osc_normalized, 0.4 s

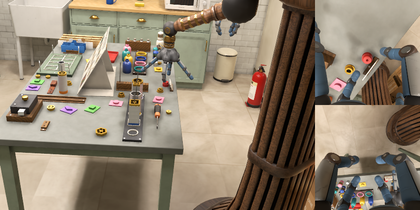R 603 -346 308, 0 0 -100, 0 100 0, 69, tips 0 -45 179, 44 0 179, 0 44 179, -44 0 179. L 699 -1 60, 0 0 -100, 60 -80 0, 84, tips 0 58 179, 146 0 157, 0 -45 179, -146 0 158. Base. Camera -679 1238 872, 67 -57 -48, -62 -78 6

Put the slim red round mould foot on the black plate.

[0.000, 0.000, 0.000, 0.000, 0.000, 0.000, 0.29, 0.000, 0.000, 0.000, 0.000, 0.000, 0.000, 0.000, 0.000, 0.000, 0.000, 0.000, 0.000, 0.000, 0.000, 0.000, 0.000, 0.000, 0.000, 0.44, 0.000, -0.107, 0.000, 0.000, 0.000, 0.000, 0.000, 0.033, 0.001, 0.000, 0.000, 0.000, 0.000, 0.000, 0.000]
